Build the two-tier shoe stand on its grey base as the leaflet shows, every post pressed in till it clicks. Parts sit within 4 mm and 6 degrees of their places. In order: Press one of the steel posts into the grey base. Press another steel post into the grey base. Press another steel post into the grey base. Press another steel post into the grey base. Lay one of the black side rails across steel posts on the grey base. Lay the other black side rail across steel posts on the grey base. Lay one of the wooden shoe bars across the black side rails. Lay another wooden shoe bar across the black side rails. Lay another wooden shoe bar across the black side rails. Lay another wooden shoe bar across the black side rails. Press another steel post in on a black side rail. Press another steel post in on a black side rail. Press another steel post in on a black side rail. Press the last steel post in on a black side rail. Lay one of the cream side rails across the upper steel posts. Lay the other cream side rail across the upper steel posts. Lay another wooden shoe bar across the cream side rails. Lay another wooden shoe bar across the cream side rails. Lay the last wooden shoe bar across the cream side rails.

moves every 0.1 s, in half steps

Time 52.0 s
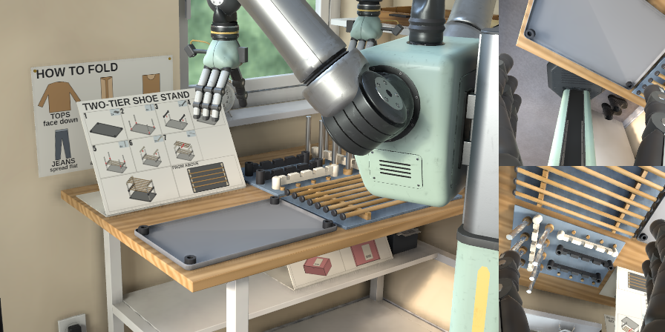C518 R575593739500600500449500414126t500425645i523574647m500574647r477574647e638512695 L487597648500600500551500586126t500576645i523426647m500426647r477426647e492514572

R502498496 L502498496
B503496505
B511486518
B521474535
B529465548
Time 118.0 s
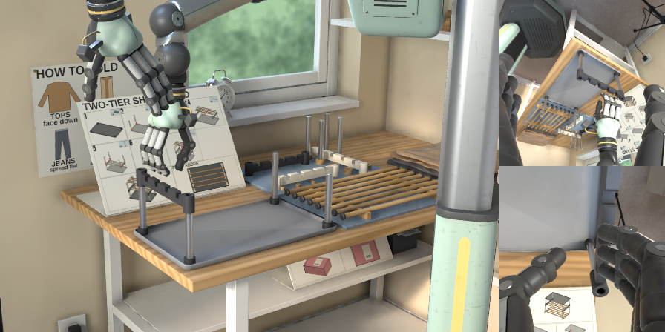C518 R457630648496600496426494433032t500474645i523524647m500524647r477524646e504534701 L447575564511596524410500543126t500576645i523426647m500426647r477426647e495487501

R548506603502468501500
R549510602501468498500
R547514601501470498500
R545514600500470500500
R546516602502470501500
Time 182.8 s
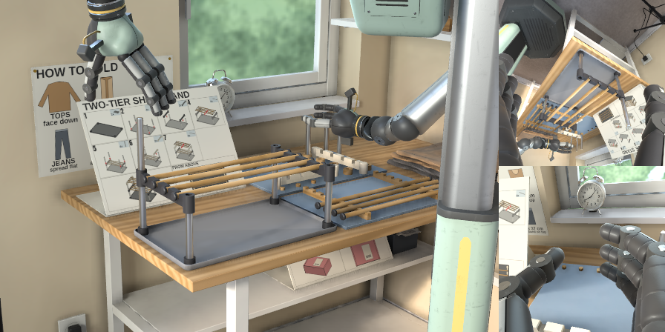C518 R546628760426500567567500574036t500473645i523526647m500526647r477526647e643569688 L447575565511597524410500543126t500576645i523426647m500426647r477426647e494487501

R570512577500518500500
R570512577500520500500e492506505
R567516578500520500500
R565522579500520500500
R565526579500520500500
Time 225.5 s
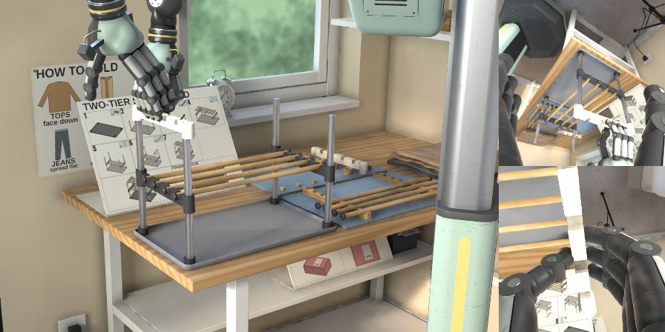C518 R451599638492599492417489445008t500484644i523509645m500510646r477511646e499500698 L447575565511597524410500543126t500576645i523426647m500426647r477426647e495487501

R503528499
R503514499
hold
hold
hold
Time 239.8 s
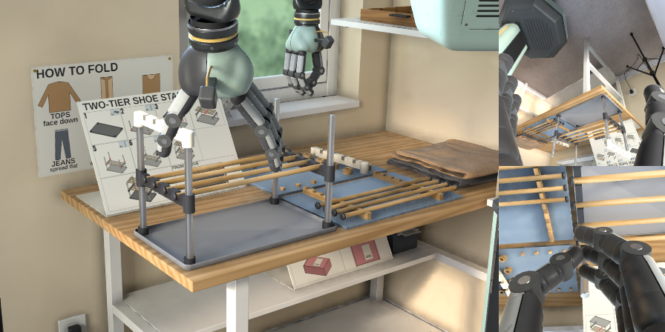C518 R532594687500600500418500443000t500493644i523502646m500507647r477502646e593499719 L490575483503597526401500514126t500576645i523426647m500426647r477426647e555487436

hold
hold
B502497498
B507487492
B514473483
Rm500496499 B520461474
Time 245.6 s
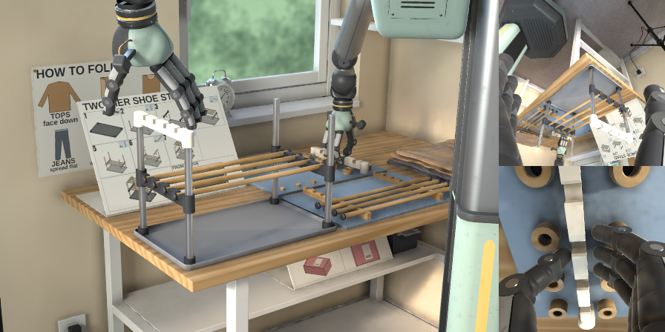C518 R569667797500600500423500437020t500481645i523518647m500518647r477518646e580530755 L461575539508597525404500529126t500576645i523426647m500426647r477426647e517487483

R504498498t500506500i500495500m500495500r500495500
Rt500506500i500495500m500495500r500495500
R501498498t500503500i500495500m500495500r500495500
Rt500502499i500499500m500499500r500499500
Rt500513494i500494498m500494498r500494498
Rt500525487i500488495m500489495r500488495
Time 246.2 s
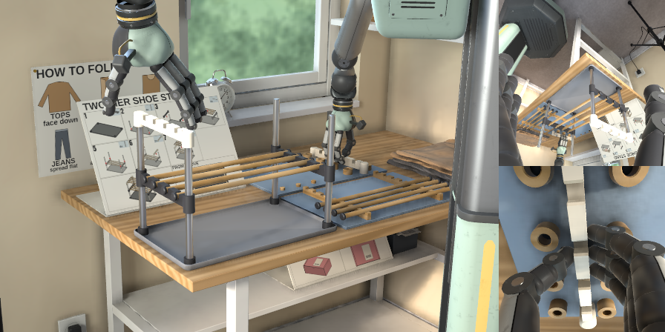C518 R569667797500600501423500437011t500485646i523514647m500514647r477514647e580530755 L461575539508597525404500529126t500576645i523426647m500426647r477426647e517487483

Rt500532480i500483492m500484492r500483492
R501492498t500530481m500484492
R501482498t500530482i500482492m500483492r500482492
R503468500
R501460498t500529483
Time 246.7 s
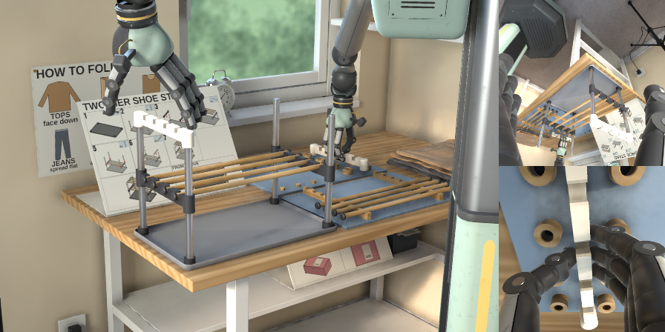C518 R569664797500600501423500437008t500488644i523513647m500513646r477513647e582527756 L461575539508597525404500529126t500576645i523426647m500426647r477426647e517487483

R501464498
R501474498
R501484498
hold
hold
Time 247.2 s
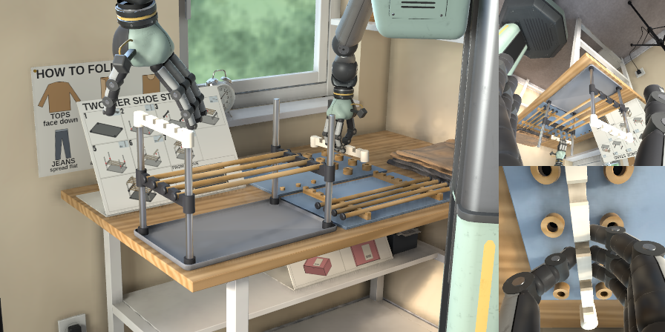C518 R569658797500600501423500437008t500488644i523513647m500513646r477513647e585522757 L461575539508597525404500529126t500576645i523426647m500426647r477426647e517487483

hold
R501482498500504500500
R502466494500508500500
R502458481500514500500
R502458466500518500500
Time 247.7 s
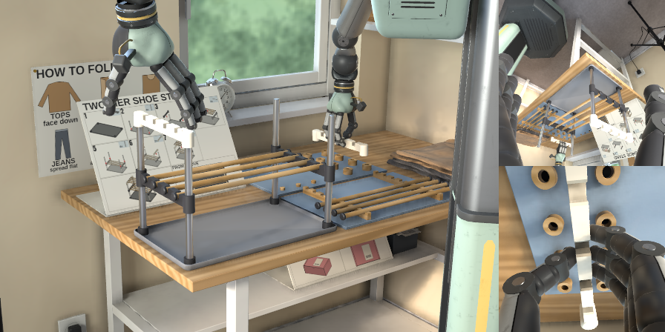C518 R569652795500600501418500443008t500488644i523513647m500513646r477513647e588516757 L461575539508597525404500529126t500576645i523426647m500426647r477426647e517487483

R503458458500522500500
R503460461500520500500
R502464476500516500500
R502470488500512500500
R501482496
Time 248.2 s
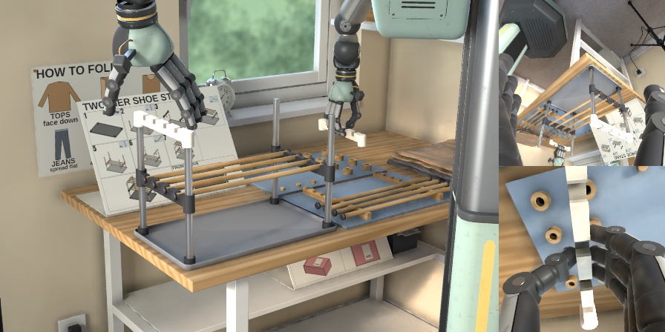C518 R569643788500600501410501456008t500488644i523513647m500513646r477513647e596507757 L461575539508597525404500529126t500576645i523426647m500426647r477426647e517487483

R503492500
hold
hold
hold
Rt500528484r500481491
B498503502
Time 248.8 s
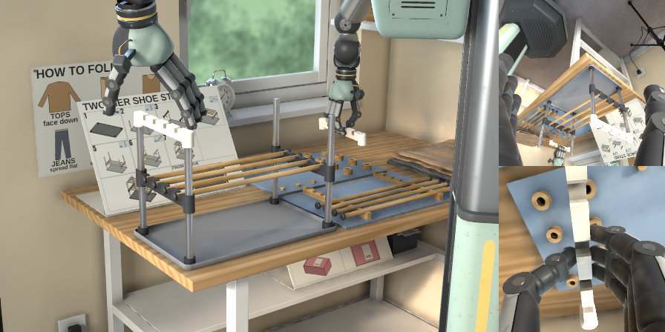C518 R570642788500600501410501456008t500488644i523513647m500513646r477513647e596506757 L461575539508597525404500529126t500576645i523426647m500426647r477426647e517487483

B493513509
B486527519
B479540527
B475547532
B473550534
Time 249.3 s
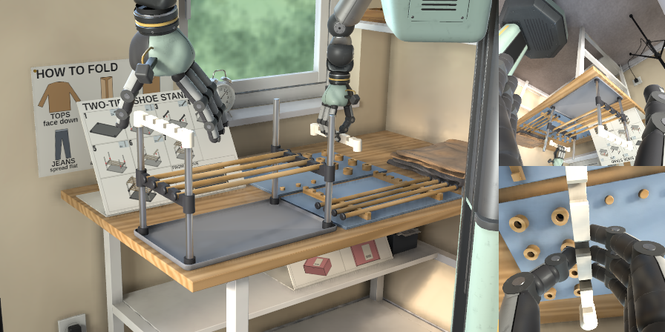C518 R562643770500600501414501449008t500488644i523513647m500513646r477513647e592505740 L473575514506597525402500522126t500576645i523426647m500426647r477426647e534488460

B475547532
B479539527
B486526519
B493512509
hold
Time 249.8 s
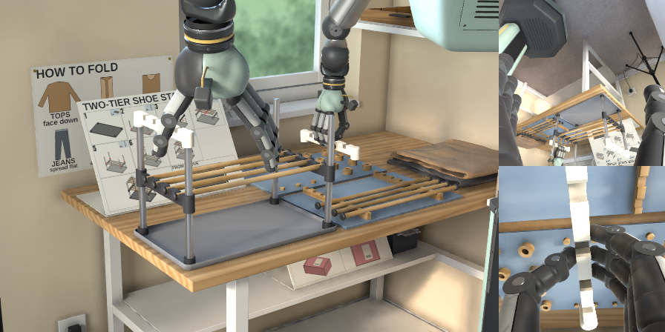C518 R556641747500600501418501442008t500488644i523513647m500513646r477513647e587507721 L489575484503596526401500514126t500576645i523426647m500426647r477426647e552487438

Ri500481491
hold
hold
hold
hold
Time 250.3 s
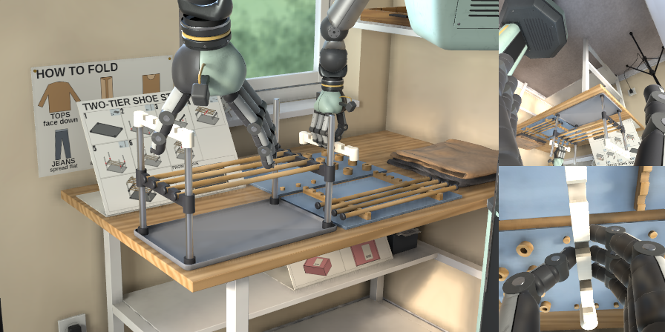C518 R556642748500600501418501442008t500488644i523513647m500513646r477513647e587506722 L488575485504597526401500514126t500576645i523426647m500426647r477426647e553487438

hold
hold
hold
R501480499
R502454496
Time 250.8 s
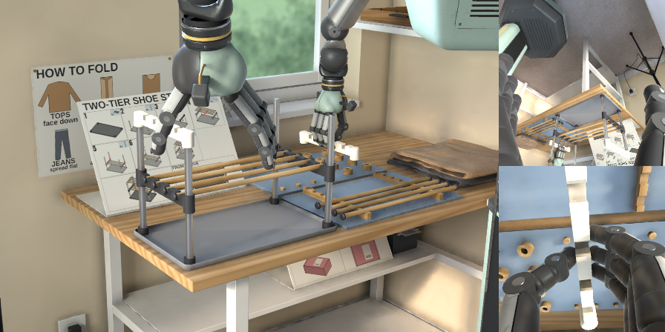C518 R556641748500600501418501442008t500488644i523513647m500513646r477513647e588505721 L488575486504597526401500514126t500576645i523426647m500426647r477426647e553487438

R500424492500500503500
R497406481
R492400470497500503500
R486406454497500503500t500527485
R478424436497500503500
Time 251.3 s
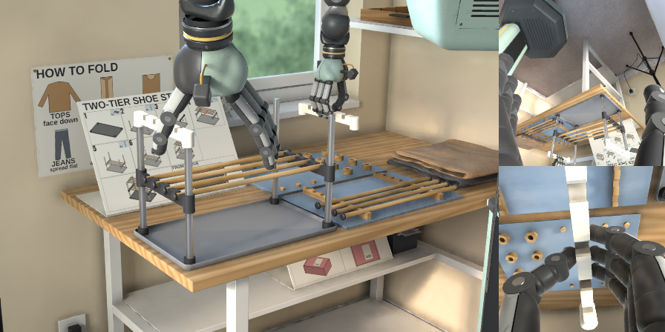C518 R554618742498600500418498442008t500488644i523513647m500513646r477513647e601491719 L488575485503597526401500514126t500576645i523426647m500426647r477426647e553487438

R472440421
R468452410499502501500
R467456406497502503500e513500496
R467458403497500503500
R469460405
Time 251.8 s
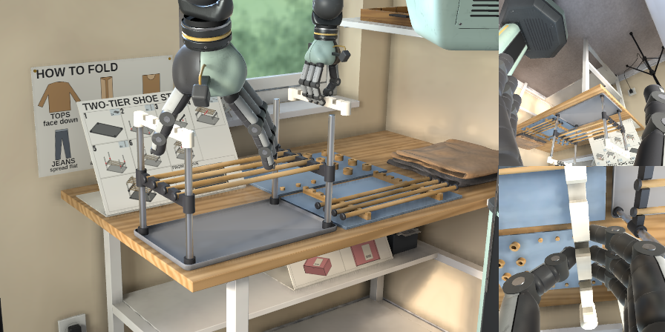C518 R544605718496600498418495443008t500488644i523513646m500513646r477513646e606487717 L488575485504597526401500514126t500576645i523426647m500426647r477426647e553487438

R470462406499500501500
R467460406497500503500
R467464409497500503500
R472472418497500503500
R479486438
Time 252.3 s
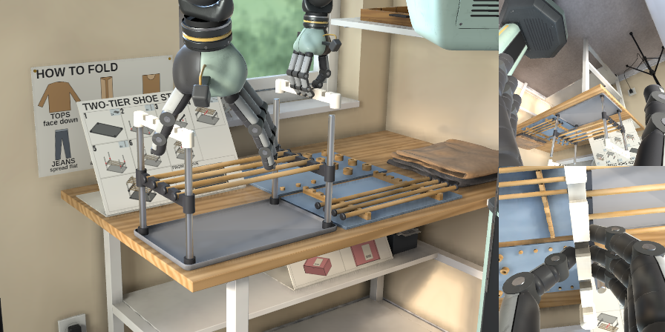C518 R535596694494600497418493443008t500488644i523513646m500513646r477513646e601490719 L488575485504597526401500514126t500576645i523426647m500426647r477426647e553487438

R489498461
R497502481
hold
hold
hold
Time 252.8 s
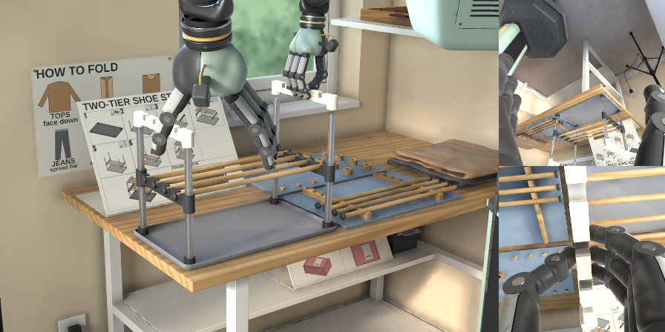C518 R533596689494600496418493443008t500488644i523513646m500513646r477513646e598492720 L488575485504597526401500514126t500576645i523426647m500426647r477426647e553487438

R503510497
R502522496
R503526497
R501524499
R503522500
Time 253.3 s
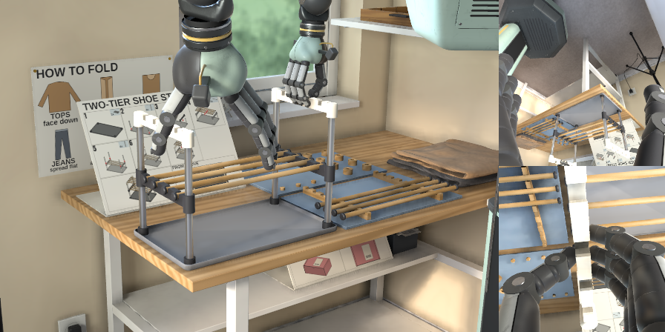C518 R533601688494600496418493443008t500488644i523513646m500513646r477513646e596494720 L488575485504597526401500514126t500576645i523426647m500426647r477426647e553487438

R503518500
R503510500
hold
hold
R501500499t500514494i500490496m500491497r500490496
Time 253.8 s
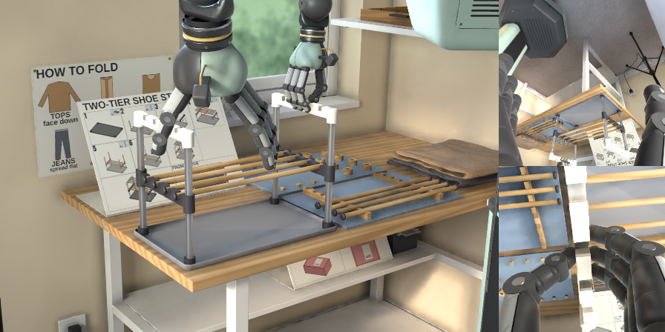C518 R533603689493600496418493443008t500488644i523513646m500513646r477513646e595495720 L488575485503597526401500514126t500576645i523426647m500426647r477426647e553487438

R501498499t500501500i500499500m500499500r500499500
Rt500499500i500501500m500501500r500501500
hold
Rt500500499i500501499m500501499r500501499
R503496500t500500499i500501500m500501500
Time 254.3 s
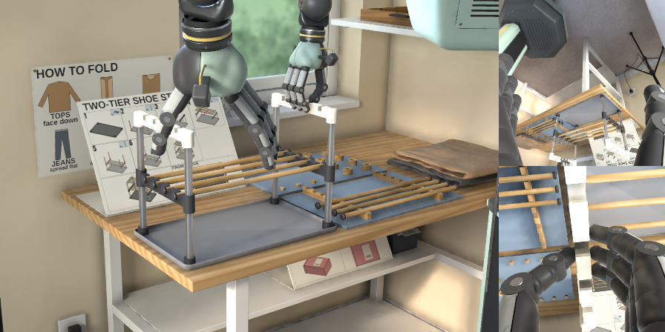C518 R533603688494600496418493443012t500485645i523515647m500515646r477515647e595495720 L488575485504597526401500514126t500576645i523426647m500426647r477426647e553487438

R504482502t500495500i500505500m500505500r500505500
R504464502t500490500i500508500m500508500r500509500
R510454505499494501500t500490500r500507500e530486495
R516458509496486501500t500493500i500504500m500504500
R531478523496476501500t500497500
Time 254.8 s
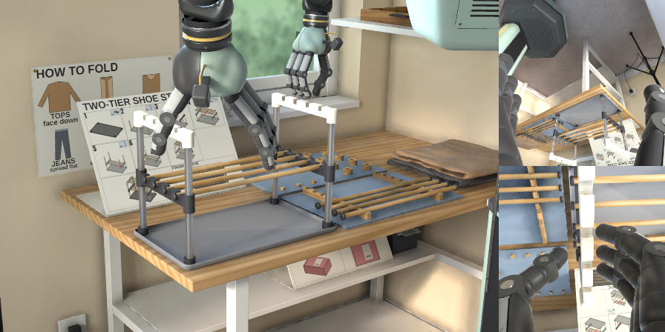C518 R536594690493600494423491437029t500476645i523522647m500522646r477523646e601491719 L488575485504597526401500514126t500576645i523426647m500426647r477426647e553487438

R547498538493468501500
R558514550491466502500
R564524553493466501500
R568530555493464501500
R568532555493464501500
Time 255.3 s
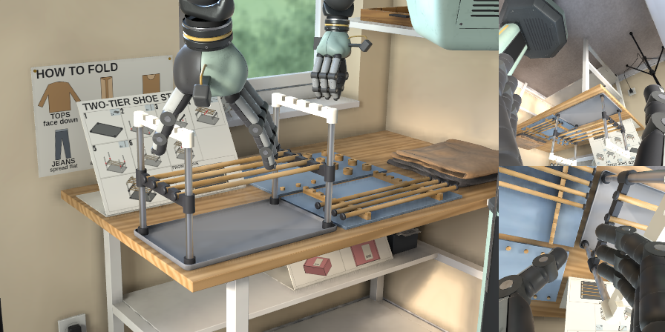C518 R552600703496599485447485417029t500476645i523522647m500522646r477523646e613482714 L488575485503597526401500514126t500576645i523426647m500426647r477426647e553487438

R568532555493464501500e515490492
R568532555493464501500
R568532555491464502500
R568532555493464501500
R564534550493464501500
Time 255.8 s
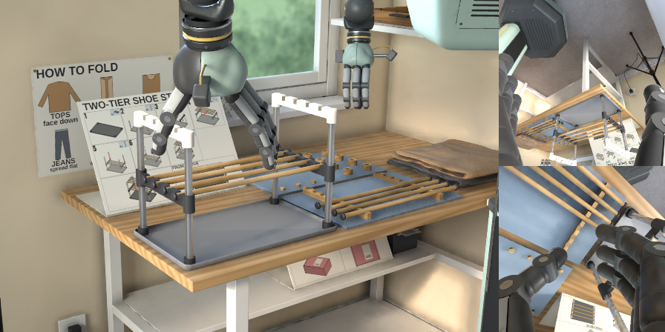C518 R570609718501597477477478405029t500476645i523522647m500522646r477523646e613480713 L488575485503597526401500514126t500576645i523426647m500426647r477426647e553487438

R560538546493464501500
R552546540493464501500
R541554531493466501500
R529566517494466503500
R518576508494464503500
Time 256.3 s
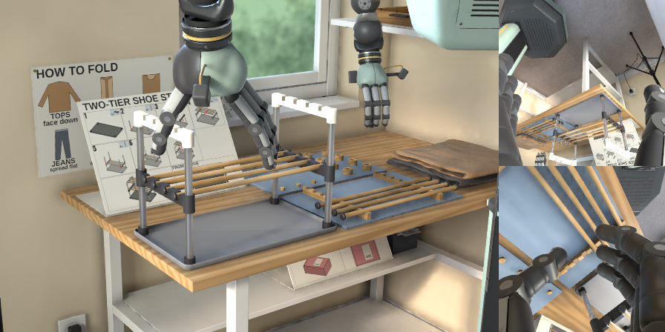C518 R581624726508596472510471405029t500476645i523522647m500522646r477523646e604487718 L488575485503597526401500514126t500576645i523426647m500426647r477426647e553487438

R510584502493464501500
R506588497494464500500
R503590495496466501500
R503588495494466503500
R503582495493466501500
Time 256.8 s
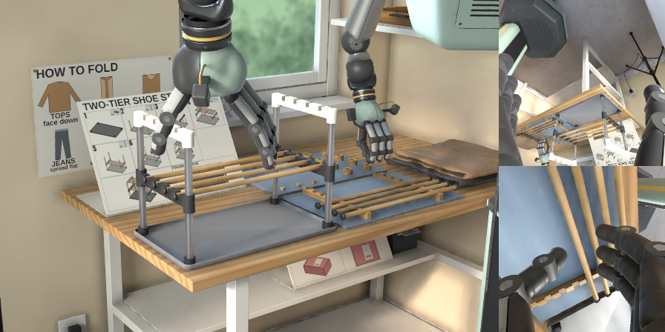C518 R582648726517594469540465415029t500476645i523522647m500522646r477523646e587507721 L488575485504597526401500514126t500576645i523426647m500426647r477426647e553487438

R503576495496470501500
R503560495496476501500
R503538497499484501500
R501518499
R501504499
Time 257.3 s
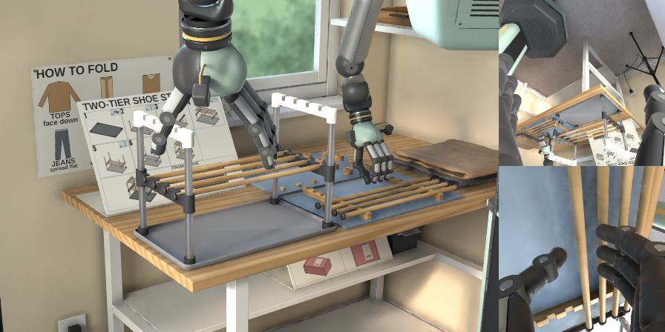C518 R582660725521593470553463424029t500476645i523522647m500522646r477523646e579521720 L488575485504597526401500514126t500576645i523426647m500426647r477426647e553487438

R501498499500500500500
hold
hold
R505516493t500501500i500498500m500499500r500499500
R509532489501498501500t500505500i500495500m500495500r500496500
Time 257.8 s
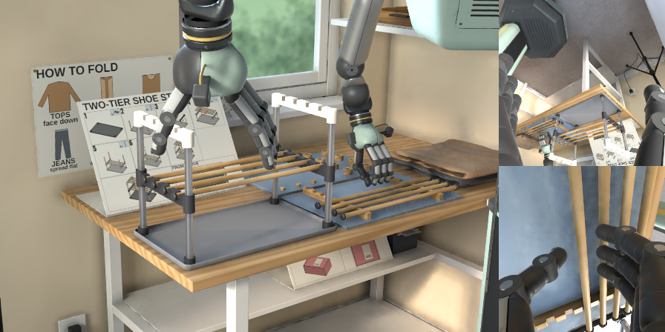C518 R583662724522593469553463424029t500476645i523522647m500522646r477523646e579522720 L488575485503597526401500514126t500576645i523426647m500426647r477426647e553487438

R511534488
R508526491i500495500r500496500
R506514495t500505500i500495500m500495500r500496500
Rt500505500i500495500r500496500
R501498499i500495500m500495500r500496500
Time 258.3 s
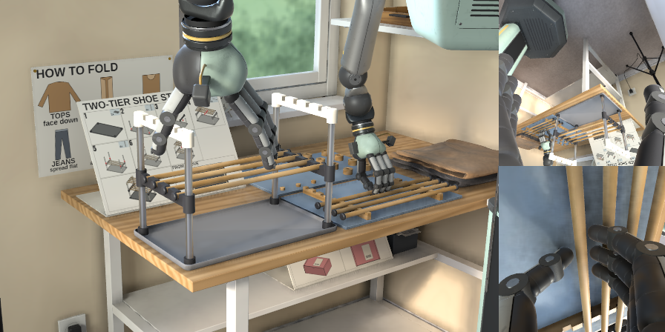C518 R584667723521593470554463424015t500483645i523514647m500515646r477517646e577527718 L488575485504597526401500514126t500576645i523426647m500426647r477426647e553487438

Rt500505500i500495500m500495500r500496500
Rt500505500i500495500m500495500r500496500
Ri500497500m500495500r500496500
Rt500499500i500500499m500499500r500496500
Ri500500499m500500499r500495500
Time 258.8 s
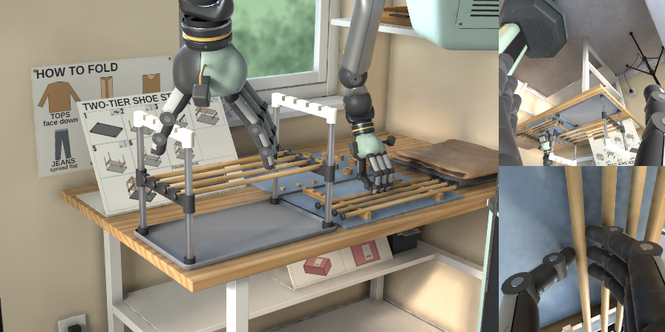C518 R584667723521593470554463424010t500485645i523512647m500512647r477512647e577527718 L488575485503597526401500514126t500576645i523426647m500426647r477426647e553487438

R501496499t500506497i500495498m500496498r500498499
R501478499t500519492i500489496m500490496r500493497
R501454499t500530484i500484494m500484494r500488494
R503424500503500500500t500532482i500483493m500483493r500485493
R503402497504498502500t500530482
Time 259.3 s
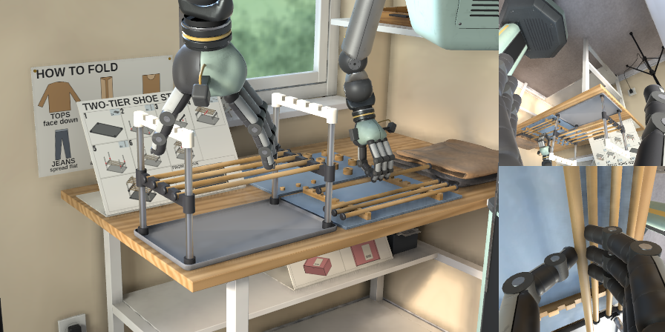C518 R584655723521594472554465424006t500487644i523510647m500511646r477511646e581518720 L488575485504597526401500514126t500576645i523426647m500426647r477426647e553487438

R506390495i500482492m500482492r500484492
R505388493501498501500e567412500
R503388495501496501500e573418491
R503388495501496501500e565420485
R504390496501498501500e559420479
